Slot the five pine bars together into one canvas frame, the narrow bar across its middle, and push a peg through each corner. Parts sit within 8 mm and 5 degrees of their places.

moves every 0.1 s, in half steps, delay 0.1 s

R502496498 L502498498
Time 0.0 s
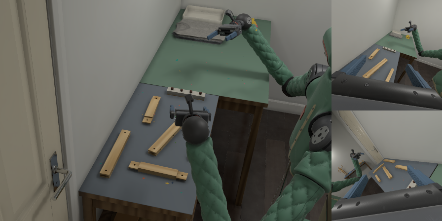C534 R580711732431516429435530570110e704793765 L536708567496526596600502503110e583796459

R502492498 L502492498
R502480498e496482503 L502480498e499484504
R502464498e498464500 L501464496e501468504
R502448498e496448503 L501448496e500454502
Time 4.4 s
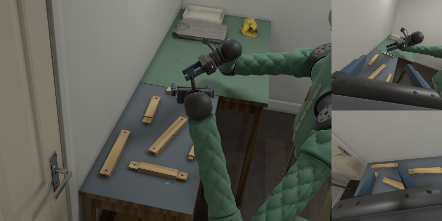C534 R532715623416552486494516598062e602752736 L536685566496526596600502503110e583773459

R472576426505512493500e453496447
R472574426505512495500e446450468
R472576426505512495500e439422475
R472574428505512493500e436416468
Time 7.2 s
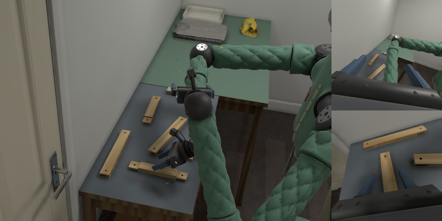C534 R510775568426564520526500597062e560708679 L536684567496526596600502503110e583772459

R502496502
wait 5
R502518502
R502538502
R500544500
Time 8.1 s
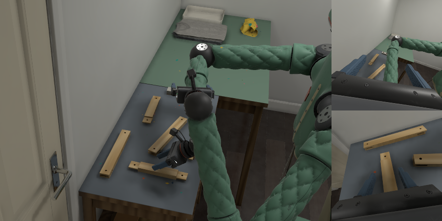C534 R510777568426564520526500597062e561711679 L536684566496526596600502503110e583773459

R500536500
R502520502
R504506501
hold
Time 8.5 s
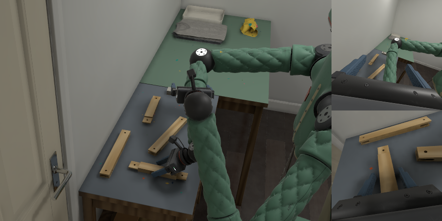C534 R509784568426564520526500597062e561714678 L536685566496526596600502503110e583772459

R502498502500500500460
R502498502500500500460
R502496502500500500460
R502496502500500500460
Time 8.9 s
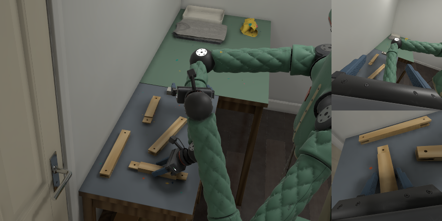C534 R510784568426564520526500597039e561714678 L536684566496526596600502503110e583772459

R502492502
R502470500e497486496
R507448495e496472499
R532452471500494500500
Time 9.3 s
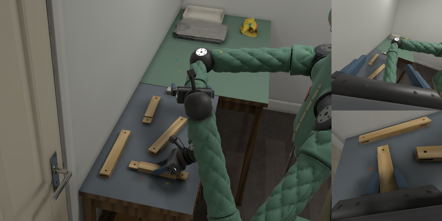C534 R509781568426564520526500597039e561711678 L536685567496526596600502503110e583772459

R558474444500486500500
R573492423500482500500
R574498421500482500500e493510444
R570510430500484500500e495514444
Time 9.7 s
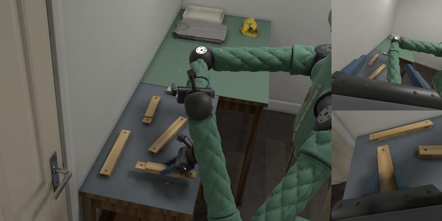C534 R521777556425564513516500599039e559711670 L536684566496526596600502503110e583773459

R552518447500486500500e498516460
R512526474
R475526496
R453516508
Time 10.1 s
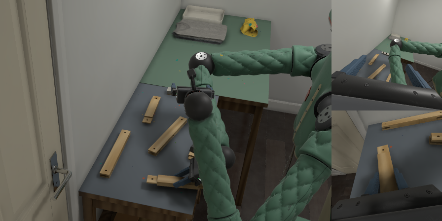C534 R527781547424564507509499600039e559713664 L536684566496526596600502503110e583772459

R452504506
R468496503
hold
R502496502
